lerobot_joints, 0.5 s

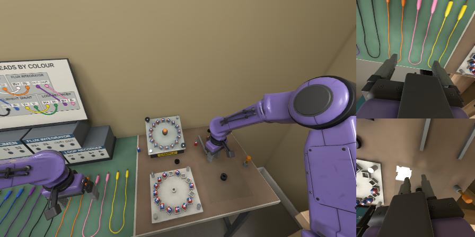R joints 135 17 8 99 -17 -46 6, 514 -275 70, 1 0 -100, 37 -93 1, 31. L joints 157 39 9 126 -42 -57 54, 404 280 125, 1 0 -100, 0 -100 0, 94. Torso joints 785. Base. Camera 126 -17 654, 77 -16 -61, -20 -98 0
{"right_j1.pos": 134.9, "right_j2.pos": 17.1, "right_j3.pos": 8.2, "right_j4.pos": 98.7, "right_j5.pos": -16.6, "right_j6.pos": -46.0, "right_j7.pos": 6.3, "right_grip.pos": 33, "left_j1.pos": 156.8, "left_j2.pos": 38.7, "left_j3.pos": 9.4, "left_j4.pos": 125.7, "left_j5.pos": -42.3, "left_j6.pos": -56.8, "left_j7.pos": 53.8, "left_grip.pos": 100, "t1.pos": 784.5, "forward.pos": 0.0, "left.pos": 0.0, "turn_left.pos": 0.0}

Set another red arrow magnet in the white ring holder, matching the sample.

{"right_j1.pos": 135.3, "right_j2.pos": 17.3, "right_j3.pos": 8.1, "right_j4.pos": 99.2, "right_j5.pos": -16.5, "right_j6.pos": -46.2, "right_j7.pos": 6.3, "right_grip.pos": 33, "left_j1.pos": 157.5, "left_j2.pos": 38.8, "left_j3.pos": 9.1, "left_j4.pos": 126.3, "left_j5.pos": -42.4, "left_j6.pos": -56.7, "left_j7.pos": 54.0, "left_grip.pos": 100, "t1.pos": 784.5, "forward.pos": 114.4, "left.pos": 0.1, "turn_left.pos": 0.0}
